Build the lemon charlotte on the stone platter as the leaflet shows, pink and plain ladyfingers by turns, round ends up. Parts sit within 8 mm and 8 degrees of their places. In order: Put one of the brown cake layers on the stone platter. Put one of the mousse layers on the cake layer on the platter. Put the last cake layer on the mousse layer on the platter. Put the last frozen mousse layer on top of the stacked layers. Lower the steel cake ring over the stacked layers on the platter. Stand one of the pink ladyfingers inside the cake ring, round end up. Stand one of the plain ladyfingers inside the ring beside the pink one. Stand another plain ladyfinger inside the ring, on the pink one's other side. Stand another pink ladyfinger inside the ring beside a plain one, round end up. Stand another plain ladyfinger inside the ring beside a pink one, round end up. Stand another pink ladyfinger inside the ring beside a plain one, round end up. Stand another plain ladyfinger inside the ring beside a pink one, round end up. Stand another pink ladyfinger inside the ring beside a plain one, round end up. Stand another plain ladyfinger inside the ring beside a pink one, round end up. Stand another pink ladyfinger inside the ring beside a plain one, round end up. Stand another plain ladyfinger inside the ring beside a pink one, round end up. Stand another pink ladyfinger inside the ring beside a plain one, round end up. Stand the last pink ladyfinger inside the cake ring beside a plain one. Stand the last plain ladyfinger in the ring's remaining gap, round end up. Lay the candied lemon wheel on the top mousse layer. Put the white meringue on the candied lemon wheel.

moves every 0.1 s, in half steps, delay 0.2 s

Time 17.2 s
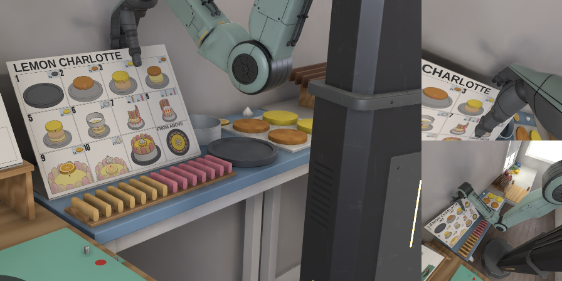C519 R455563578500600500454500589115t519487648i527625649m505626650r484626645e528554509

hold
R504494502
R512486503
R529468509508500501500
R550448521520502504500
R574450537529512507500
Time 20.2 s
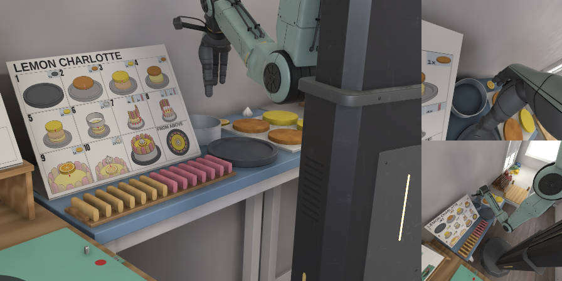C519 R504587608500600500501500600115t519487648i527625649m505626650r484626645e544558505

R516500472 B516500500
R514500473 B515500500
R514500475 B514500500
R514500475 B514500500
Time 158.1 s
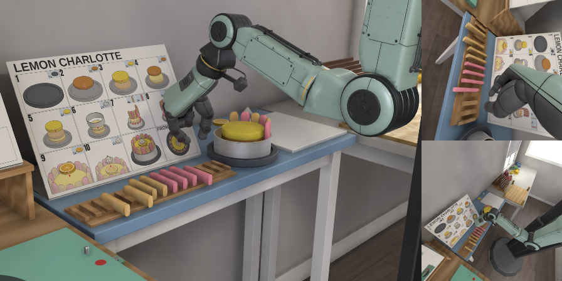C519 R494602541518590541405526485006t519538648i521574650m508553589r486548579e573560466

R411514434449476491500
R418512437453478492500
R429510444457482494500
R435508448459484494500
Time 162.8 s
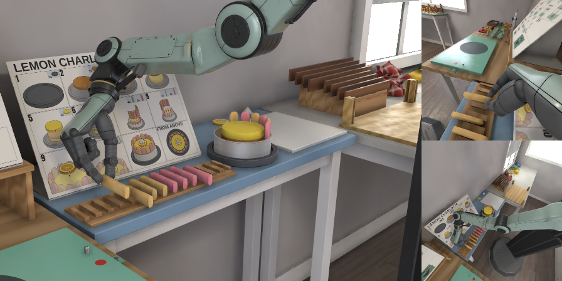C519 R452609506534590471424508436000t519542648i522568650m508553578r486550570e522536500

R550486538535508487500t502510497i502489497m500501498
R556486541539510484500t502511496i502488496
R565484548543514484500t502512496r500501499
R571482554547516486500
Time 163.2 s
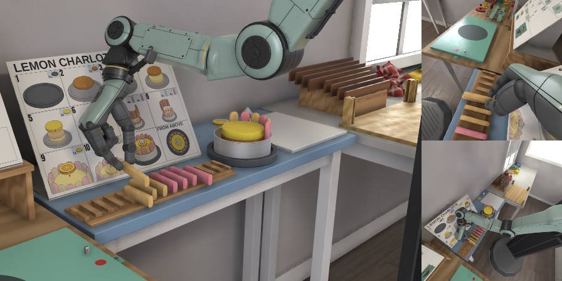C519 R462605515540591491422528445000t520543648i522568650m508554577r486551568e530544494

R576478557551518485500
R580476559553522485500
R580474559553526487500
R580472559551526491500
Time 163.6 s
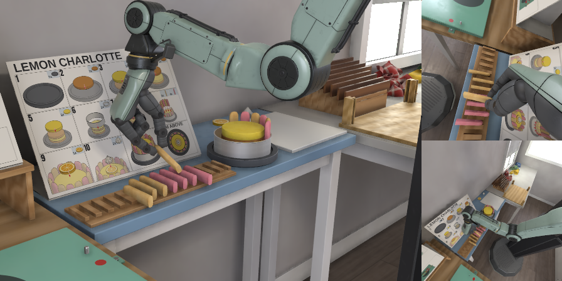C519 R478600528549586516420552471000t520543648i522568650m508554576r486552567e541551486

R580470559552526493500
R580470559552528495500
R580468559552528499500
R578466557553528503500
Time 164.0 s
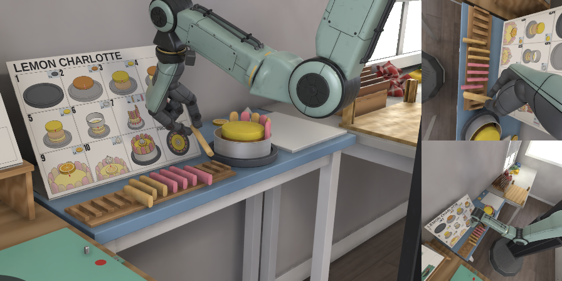C519 R497593541559573535420560510000t520543648i522568650m508554576r486552567e553556478

R578466557553526505500
R577468555553526507500
R575468553553524511500
R571472552554520515500
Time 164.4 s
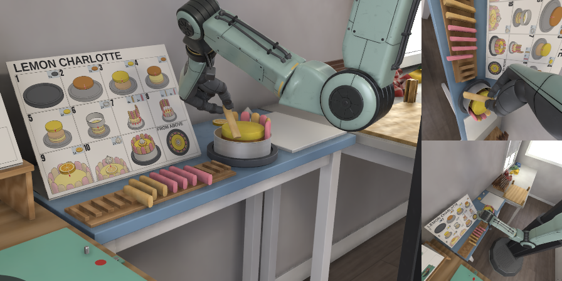C519 R514585554565560546424545547000t520543648i522568650m508554576r486552567e565559471

R567480548550518517500
R556490541544514518500
R537504529531508513500
R519514514517502506500
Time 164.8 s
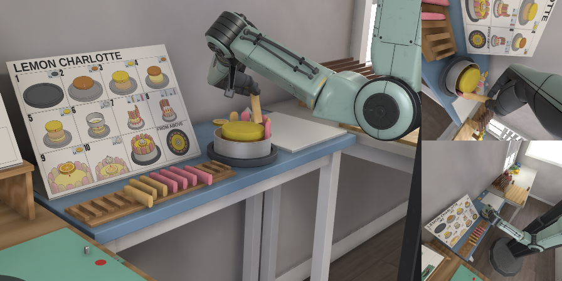C519 R530579565567550556431514571000t520543648i522568650m508554576r486552567e577560462

R507512505
Rt501509498i501491497m500500499
R500500500502500500500t501505499i501495499
R500500500m500500501r500499501
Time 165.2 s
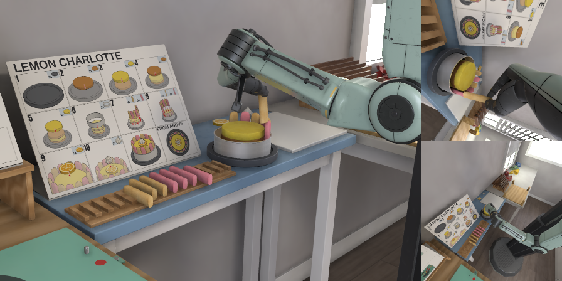C519 R534581568565547559432503573000t520543648i522568650m508554576r486552567e582560458

Rr500499502
R498504500m500499502
R498518500502502504500m500499502
R500530500503504506500
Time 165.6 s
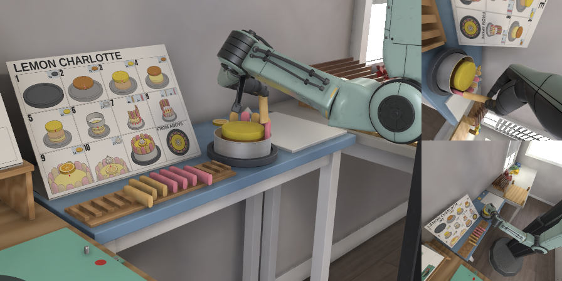C519 R534581568566546560432502573000t520542648i522569651m508554577r486551569e582560458

R500534498502504504500
R498530500
R496526502
R496522504
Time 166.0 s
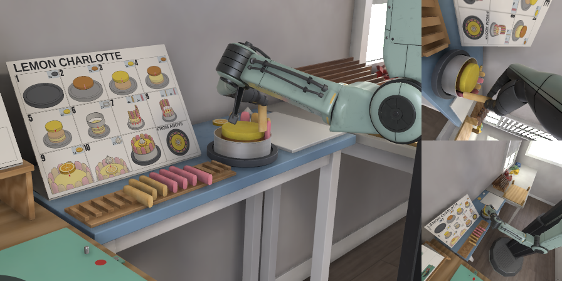C519 R533587568566547559434499575000t520542648i522569651m508553578r486551569e583560458

R498520502
R500522500
R506522497502498504500r500500501
R510524495505496506500
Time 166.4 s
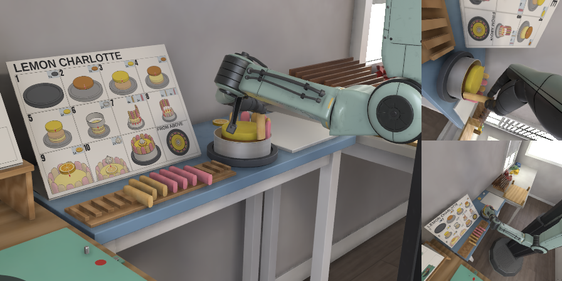C519 R533592569566547559434499575000t520542648i522569651m508553579r486551569e582560458

R511532493507494507500
R512536495509494509500
R510532497507498507500
R504524498504500504500
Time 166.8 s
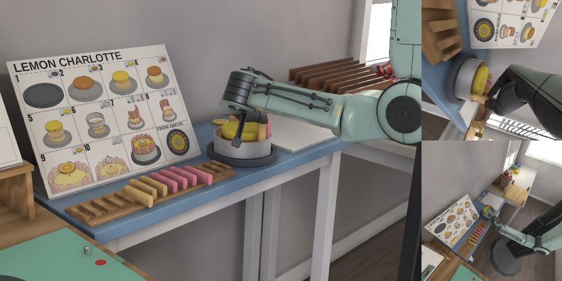C519 R535599568562548563432493573000t520542648i522569651m508553579r486551570e585560455

R500516498
R500510498
R500504500
Rt502505499
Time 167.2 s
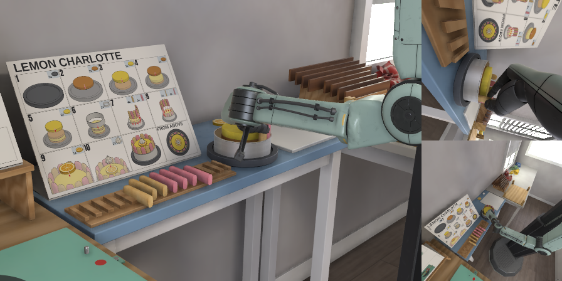C519 R535603568560547564432489572000t520542648i522569651m508553579r486551570e586560454

Rt502507498i501493497r500500499
Rt502508498i501491497m500501499r500500498
Rt502505498i501494498r500500499
Rt500501500i500499500m500499500r500500501
Rt500499500i500501500m500499501
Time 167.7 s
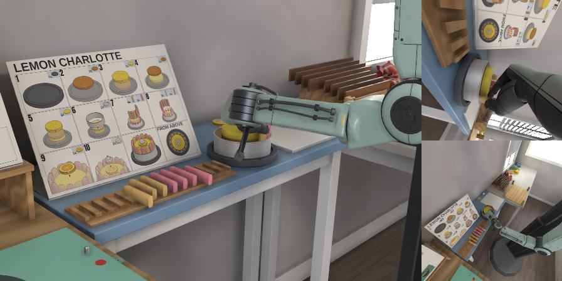C519 R535603568560547564432489572000t520543648i522569650m508554578r486551569e586560454

Rt500499500i500501500
Rt500499500i500501500
Rt500499500i500501500
Rt501496500i500504500
hold
Rt500497500i499504500m500500502r500499503
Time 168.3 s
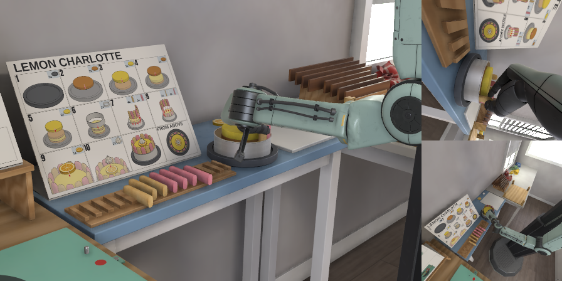C519 R535603568560547564432489572002t519541648i522571651m508553579r486551570e586560454

Rt499500500m500501504r500498506
Rt500501500i500500499m500500505r500499506
R500496500m499501505r500499505
R502492498m499500503r500499504
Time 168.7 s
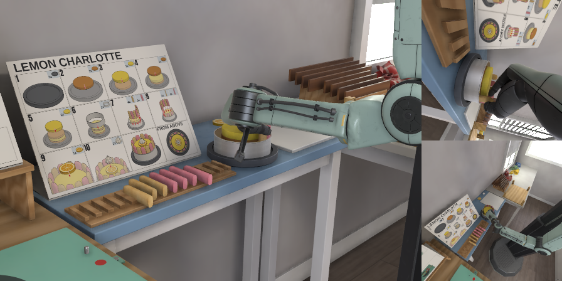C519 R535603568560547564432489572008t519537648i521575651m508553581r486550573e586560454

R502482498m500500503
R500472500
R500462500m500500502
R496458500498498498500m500500502
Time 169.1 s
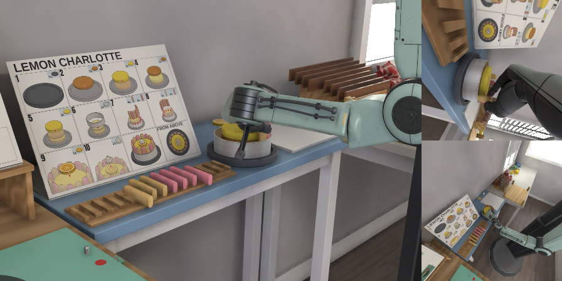C519 R535601568560547564432489572007t520538648i521574650m508553586r487548579e587559454

R482462498489494495500
R467470495479486490500m500499502
R453484490471478487500
R445496487464474483500
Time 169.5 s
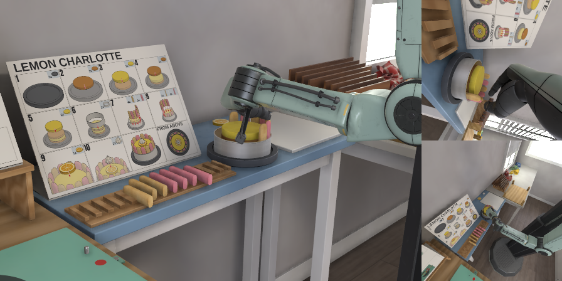C519 R534593567560549564430493571006t520538648i521574650m508553588r486548579e587559454

R439502488460470484500
R438508486458466484500
R442514485457466486500
R444520483457466488500
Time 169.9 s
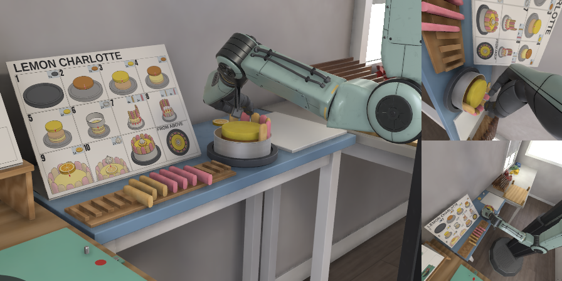C519 R522592565554558561418518555006t520538648i521574650m508552590r486548579e580560459

R446522483457466490500
R448524485457466492500
R450526485457464494500
R452526482457464496500
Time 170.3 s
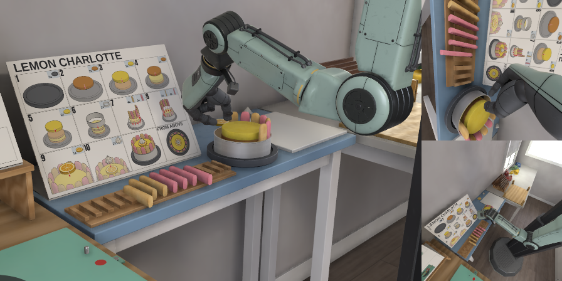C519 R509596561545571554411539522006t520538648i521574650m508552590r486548579e570560469

R454526480456466498500
R454524480454468500500
R456522482454468502500
R458522480454470502500
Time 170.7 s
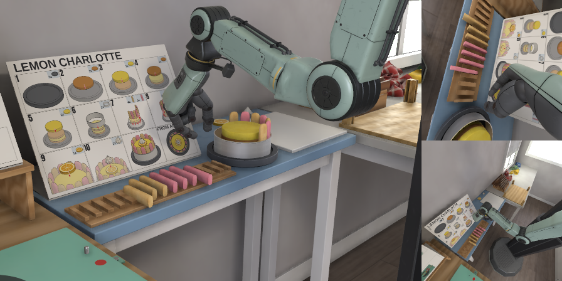C519 R498603556535584541412544484006t520538648i521574650m508552590r486548579e560557481

R462518479454474504500
R464514481454476504500
R470512483458482504500
R476510484460488502500
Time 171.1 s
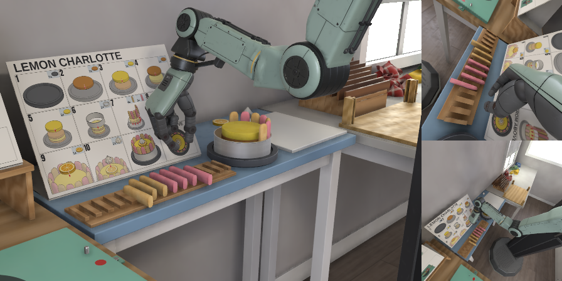C519 R488607551526595518419531451006t520538648i521574650m508552590r486548579e550551495

R480506484464490499500
R485504485468494497500
R489502485469498495500
R491506489475500494500
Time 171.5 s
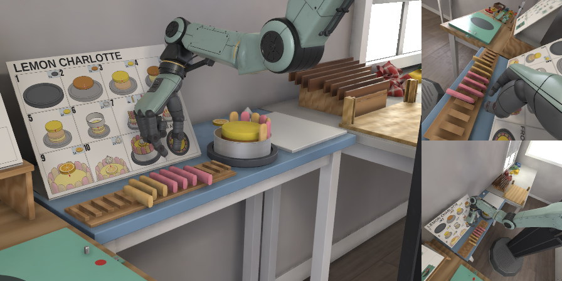C519 R482610546524597492425513435006t520538648i521574650m508552590r486548579e541543508

R495512492486502495500
R500514496494502497500
hold
hold
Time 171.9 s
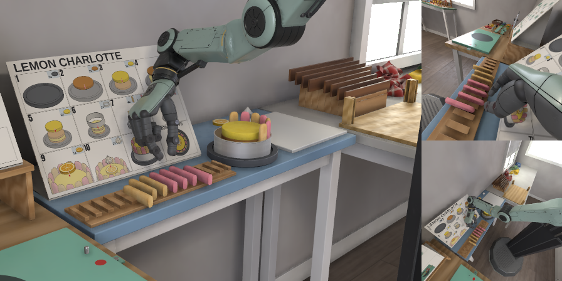C519 R480611543528593475426504432006t520538648i521574650m508552590r486548579e534534517

hold
R498512500502496502500t500496500i499504500
R498524500502492502500
R498524500
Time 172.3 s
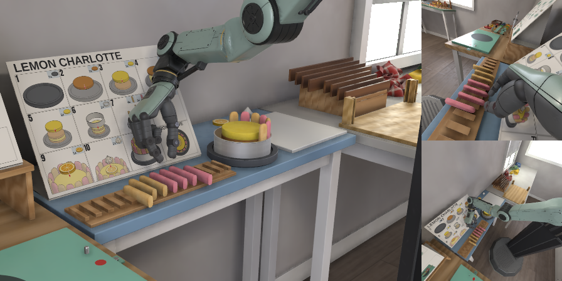C519 R480612543528592474426504433006t520538648i521574650m508552590r486548579e533533518

R498518502
R502512498498500498500
R507506493496500496500
R513504489493500493500
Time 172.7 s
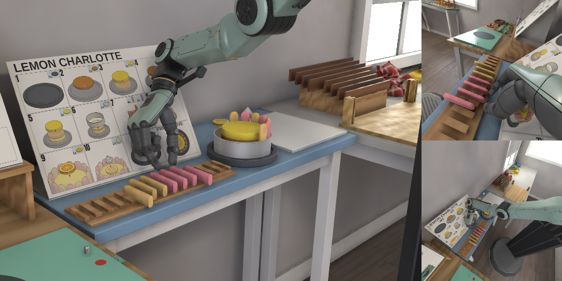C519 R479617543529593476429504430012t519534648i521578650m508552590r486548579e530528521

R515502485491500491500
R511502487493500493500
R507500493496502496500
R506500501498508498500
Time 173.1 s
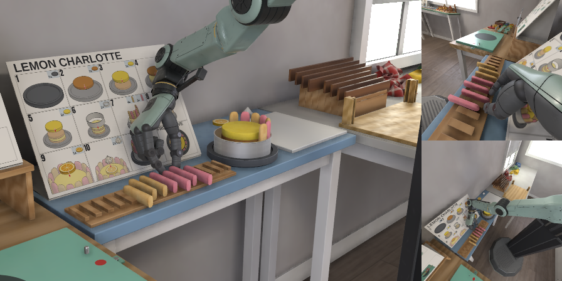C519 R482618540533590471429504430012t519534648i521578650m508552590r486548579e527524524

R507500505500514500500
R506500503500510500500
hold
R498500500
